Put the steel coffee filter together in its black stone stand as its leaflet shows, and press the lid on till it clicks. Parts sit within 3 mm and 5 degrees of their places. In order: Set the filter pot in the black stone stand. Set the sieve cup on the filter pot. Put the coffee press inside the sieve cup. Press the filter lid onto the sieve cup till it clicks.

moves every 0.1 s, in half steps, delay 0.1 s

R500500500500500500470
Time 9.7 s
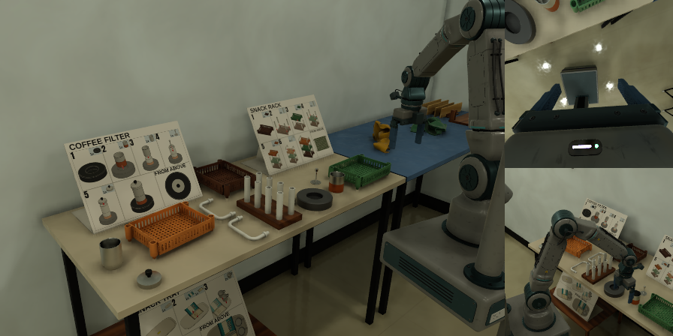C522 R629616597500600501588500547110e639510523

R486506509
R466514524
R442524539
R427532551
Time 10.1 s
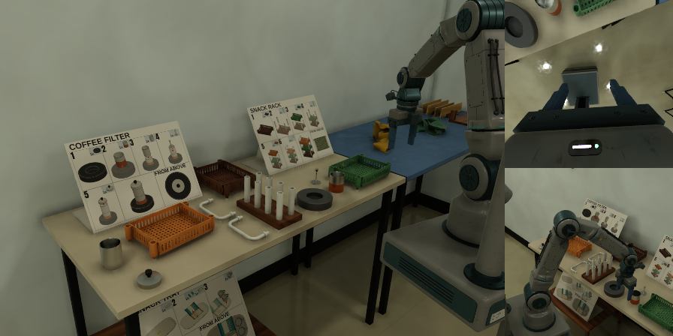C522 R623619601500600501588500547080e637512529

R418536556
R416538557500500500500
R416538557
R418540556
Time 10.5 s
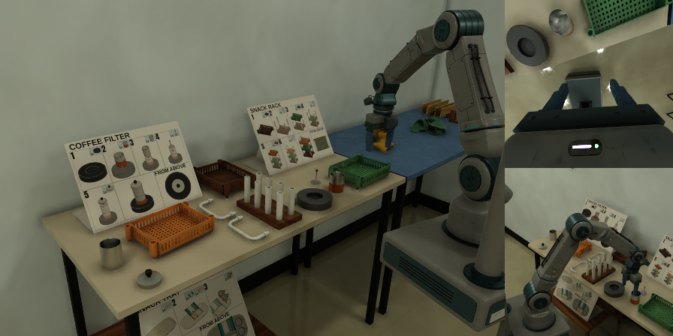C522 R606626612500600500588500547080e628520542

R418542556
R420546555500500500500
R425550552
R432558547
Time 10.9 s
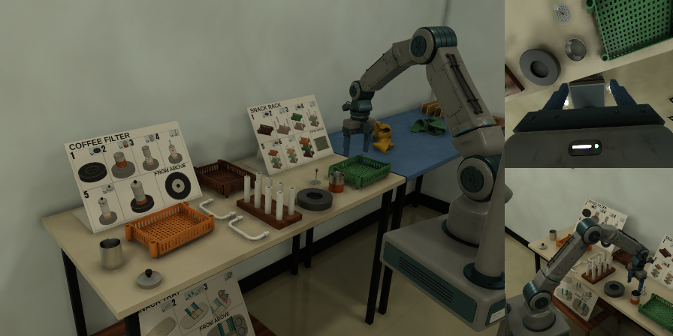C522 R590636624501600500588500547080e619532554

R450562534
R471562521
R488552508
R495540504
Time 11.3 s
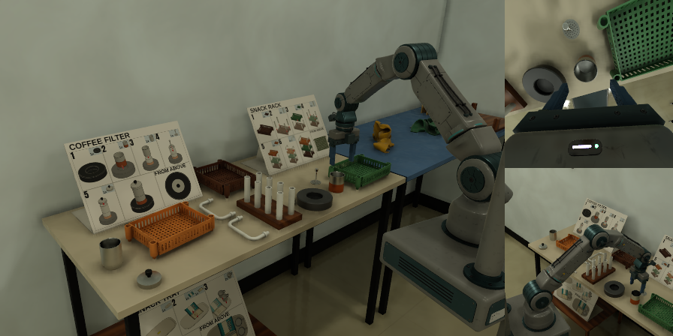C522 R582648629500600500588500547080e613542561

R498526501
hold
hold
hold
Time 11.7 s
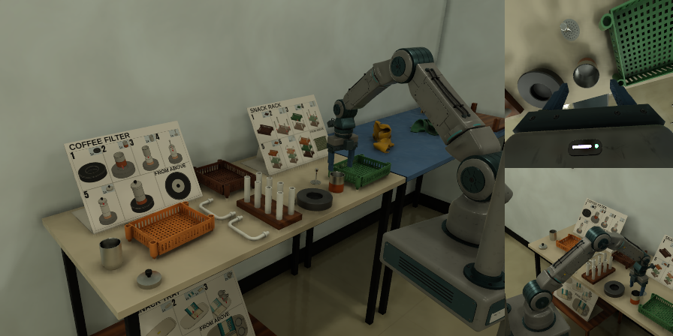C522 R582651629500600500588500547080e612544562

hold
R495518504
R490536508
R488554508
R492556507
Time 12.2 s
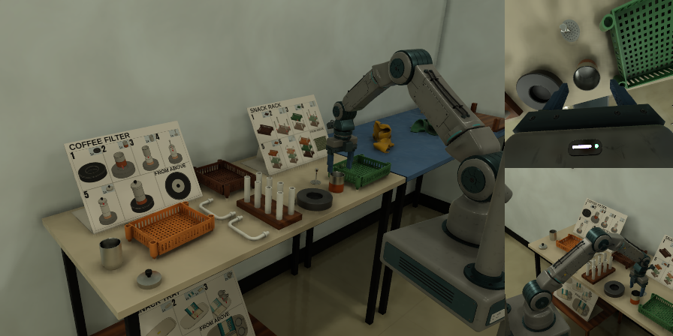C522 R581656630500600500588500547080e611548565

R497548503
R498536501
R500520500
hold
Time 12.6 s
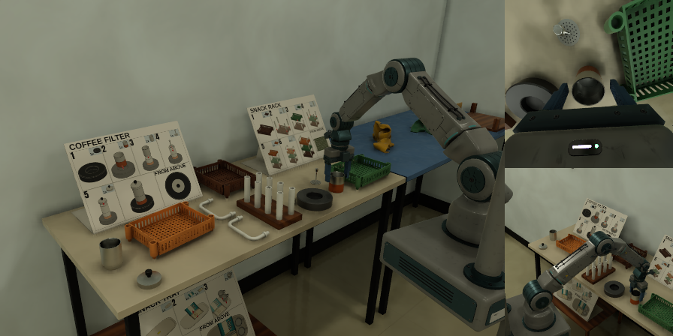C522 R580665630500600500588500547080e609553567

hold
hold
hold
R500500500500500500467
hold
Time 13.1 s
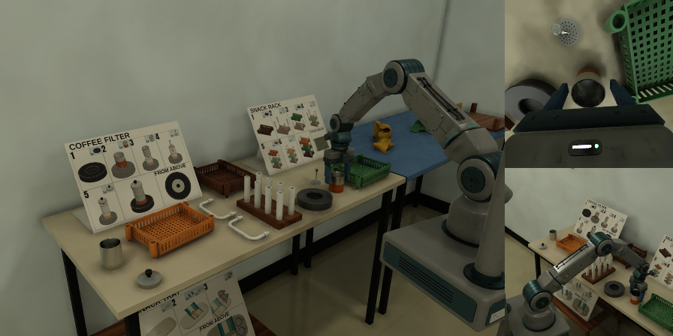C522 R580665630500600500588500547075e609553567

hold
hold
R499482496
R495452493
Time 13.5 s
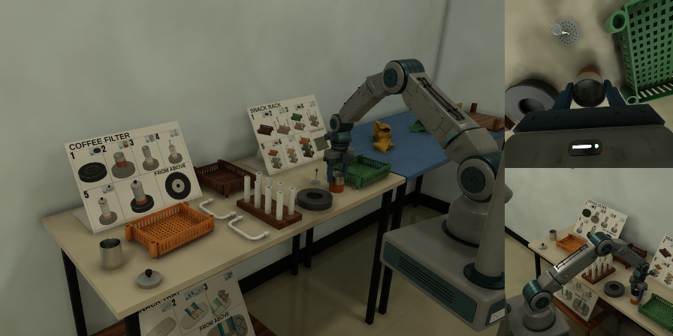C522 R580665630500600500588500547057e610552567

R483420482
R469404466
R452410447
R438428431
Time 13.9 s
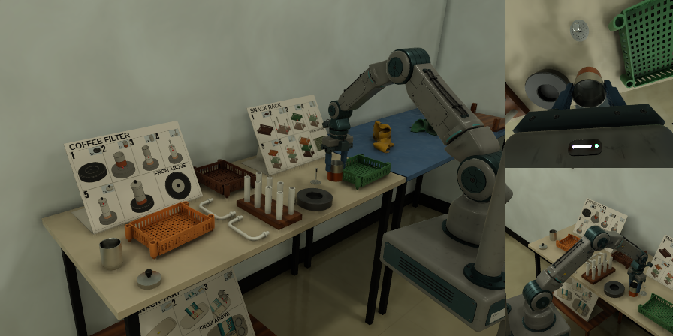C522 R574647624500600501588500547057e609541558

R428454421
R424480416
R433506422
R447530438
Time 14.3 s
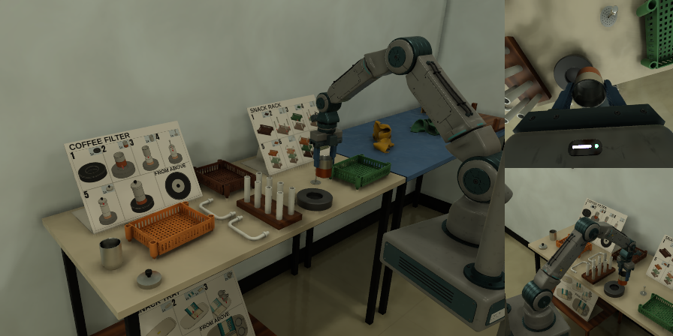C522 R560642607500600500588500547057e603535548

R465542459
R483542481
R495530493
R499514498
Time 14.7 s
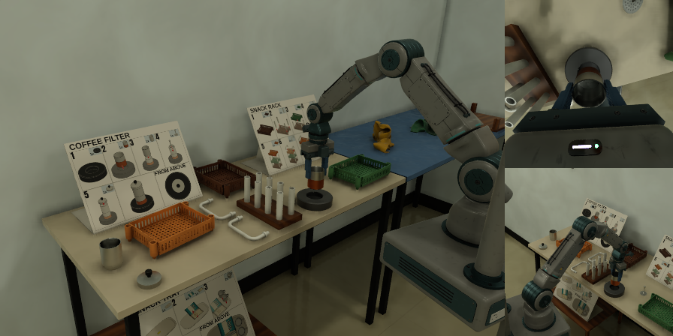C522 R555650602500600500588500547057e599538548

hold
R500500500
hold
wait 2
R501510502
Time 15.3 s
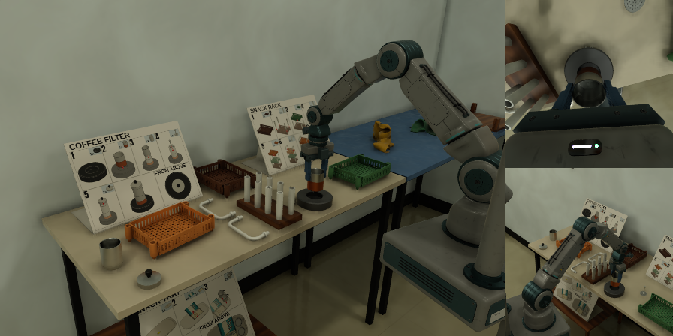C522 R555651602500600500588500547057e599538548

R501522502
R501532502
R500532500
R500530500
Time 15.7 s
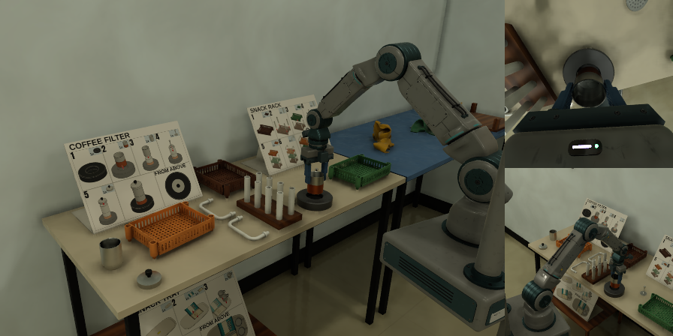C522 R555655602500600500588500547057e598541550

R500528500
R500522500
R502518499
hold
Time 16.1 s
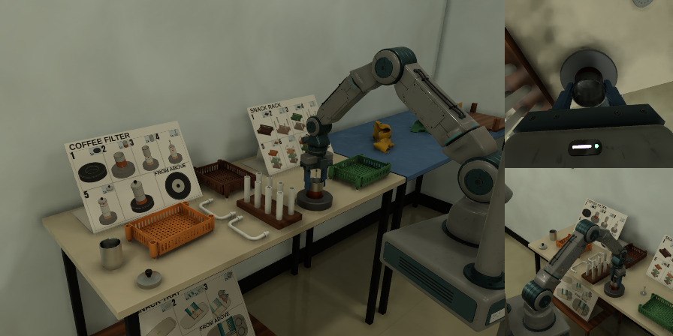C522 R555661602500600500588500547057e596543551

R500504500
hold
hold
R500498500
hold
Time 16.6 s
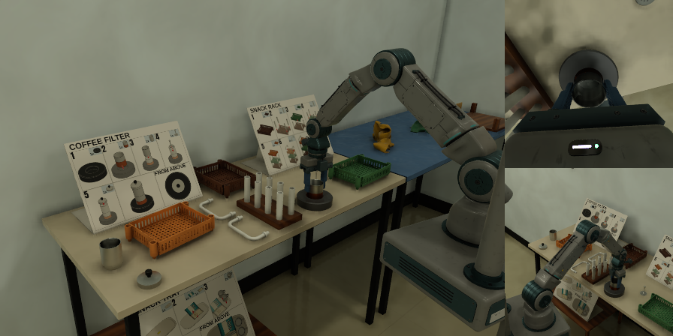C522 R555661602500600500588500547057e596544552

hold
R500498500
hold
hold
hold
R500500500500500500521
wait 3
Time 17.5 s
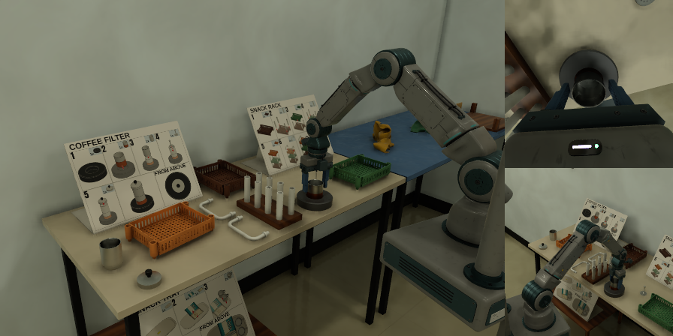C522 R555661602500600500588500547078e596544552

R502484499
R504458499
R511440488
R522442473
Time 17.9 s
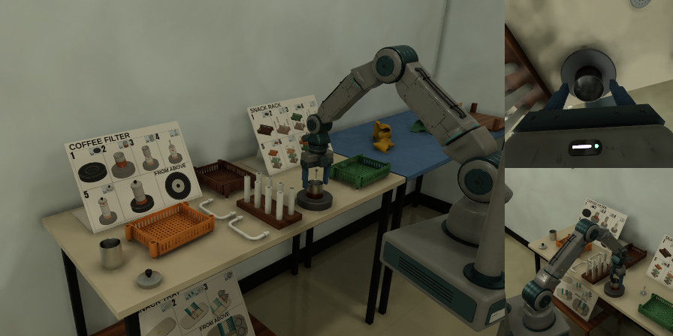C522 R556655601500600500588500547078e598539549

R534460457
R546482444
R547498441
R542504450
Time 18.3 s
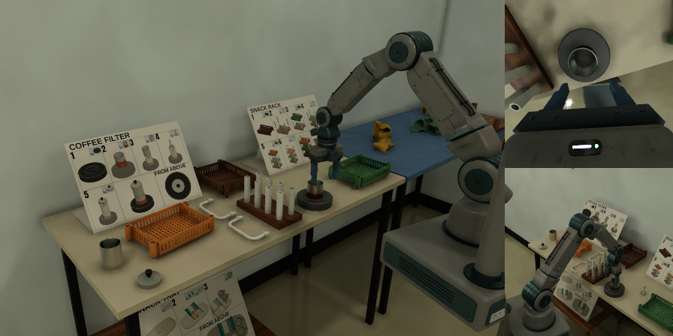C522 R564650591500600500588500547078e604530542

R528502465
R515502482
hold
hold
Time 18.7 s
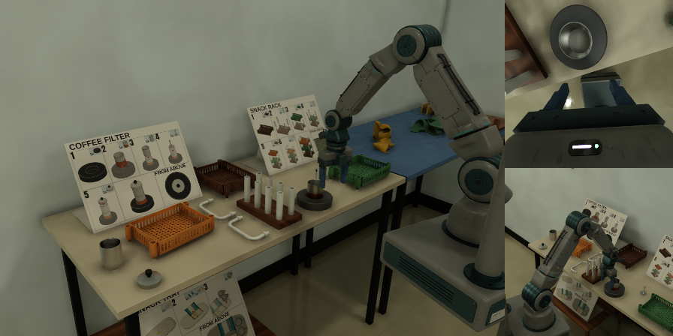C522 R568650587500600500588500547078e606527540

hold
hold
B500500505
B500500514
B500500526
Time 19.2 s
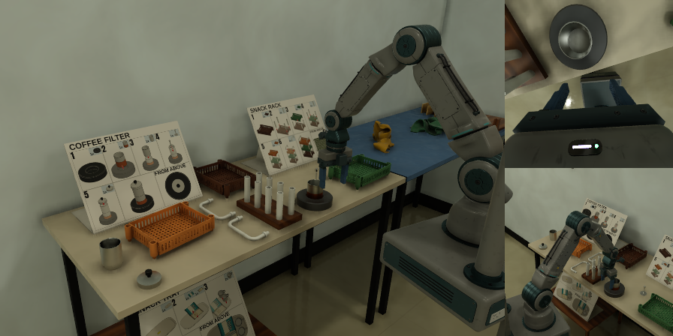C522 R567650586500600500588500547078e605527539

R497500499 B500500538
B500500547
B500500556
B500500563
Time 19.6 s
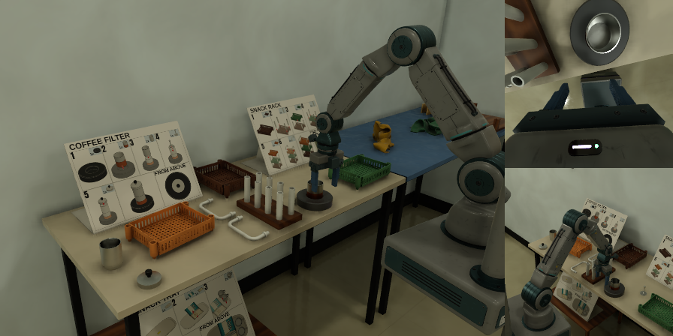C522 R556650576500600500583500557078e598527533

R499498498 B500500570
B500500576
B500500582
B500500585
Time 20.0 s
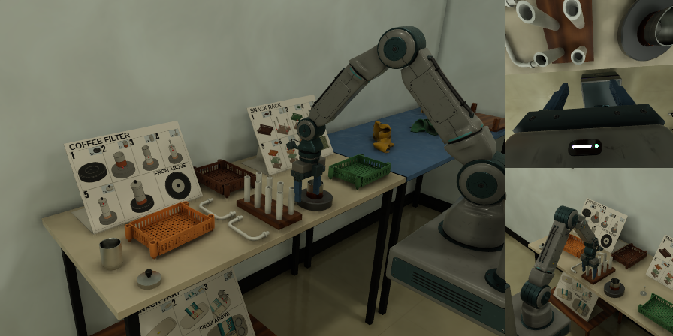C522 R538650555500600500570500572078e588527520

B500500587
R500500500 B500500587
B500500587
B500500585
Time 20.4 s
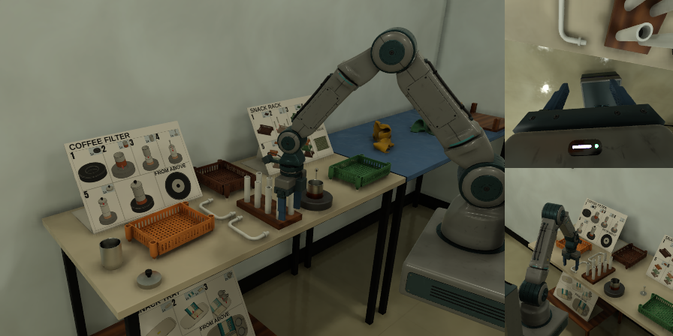C522 R523650525500600500550500586078e580527504

B500500581
B500500576
B500500570
B500500562
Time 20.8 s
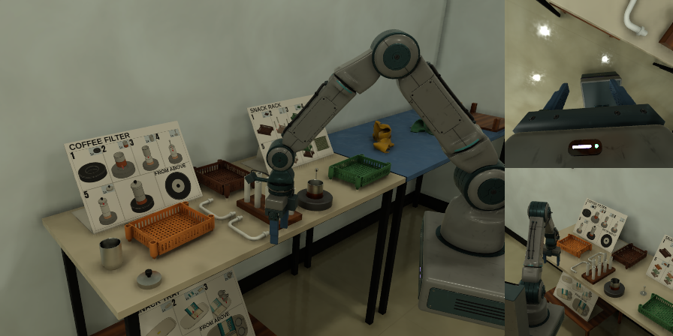C522 R516650495500600500530500595078e576527487

B500500553
R501500502 B500500544
B500500534
B500500524
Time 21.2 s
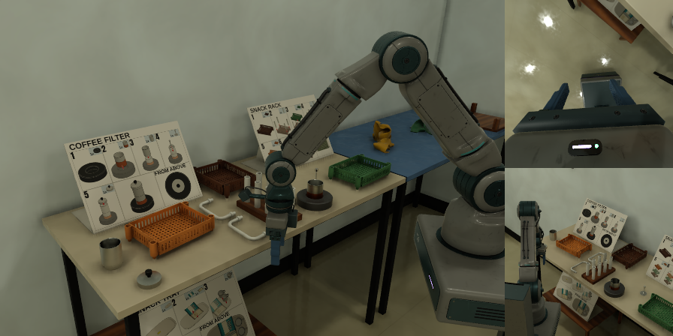C522 R515650476500600500516500599078e576527477

R501500502 B500500513
R499500504 B503500504
B512500500
B526500499
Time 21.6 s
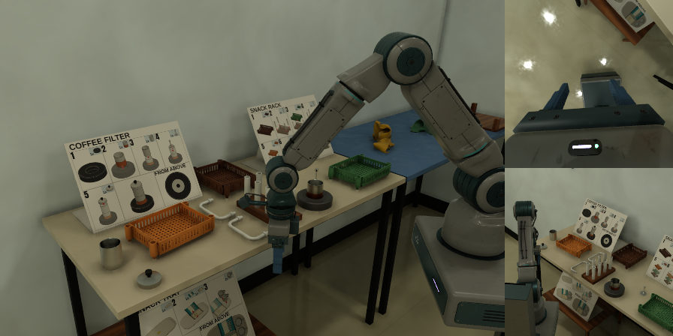C522 R515650471500600500512500599078e574527476

B540500499
B551500499
B559500499
B565500500
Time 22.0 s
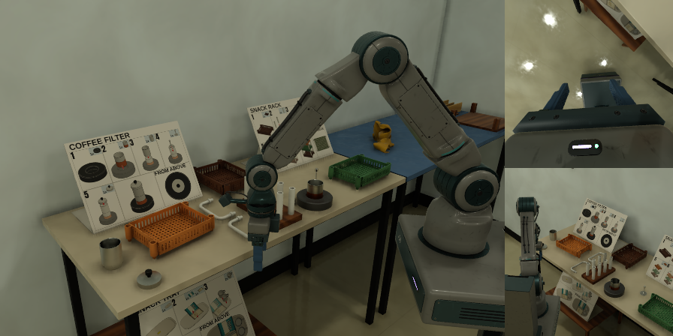C522 R498650474500600500512500599078e555527478

B568500500
B567500500
B562500500
B555500500
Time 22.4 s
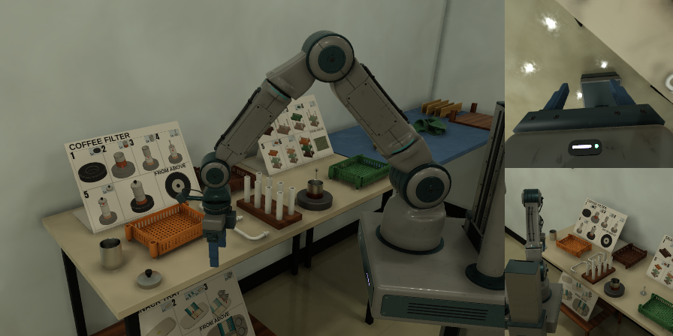C522 R471650477500600500513500599078e529527482

B545500500
B533500500
B519500500
hold
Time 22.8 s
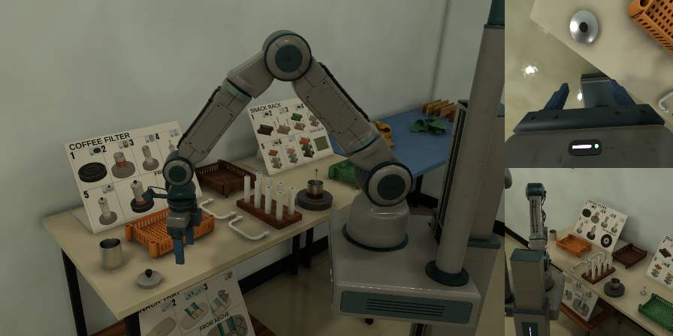C522 R454650479500600500513500599078e514527484

hold
hold
hold
hold
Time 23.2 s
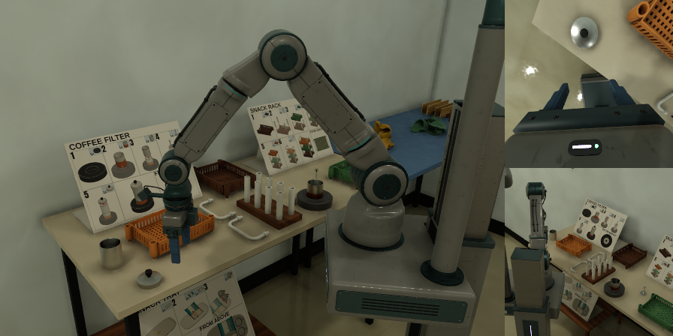C522 R454650479500600500513500599078e514527484

R472496512
R442490522
R413488535501502504500
R399486539501504508500
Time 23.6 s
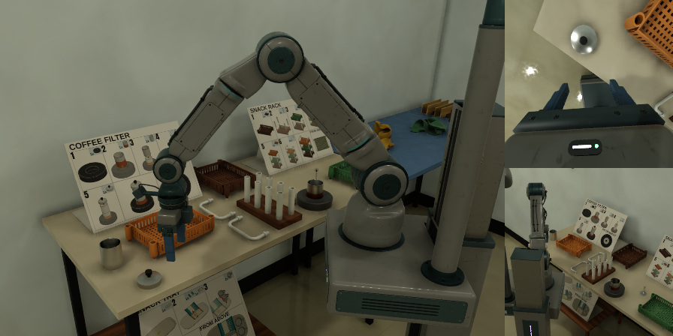C522 R447649482500600500513500599078e510531485

R392484542501506510500
R390486542501506510500
R392488542502506512500
R392490542502506512500
